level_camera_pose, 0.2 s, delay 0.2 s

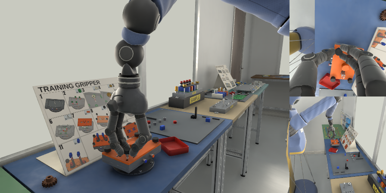R -49 250 525, -4 100 1, -86 -4 51, 11, tips 0 -18 176, 15 16 178, -15 16 178. Base. Camera 342, 0 19 98, 100 1 0
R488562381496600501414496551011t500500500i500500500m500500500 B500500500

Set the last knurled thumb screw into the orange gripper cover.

R487564381496600500410496543000t500508497i500494498m500493497
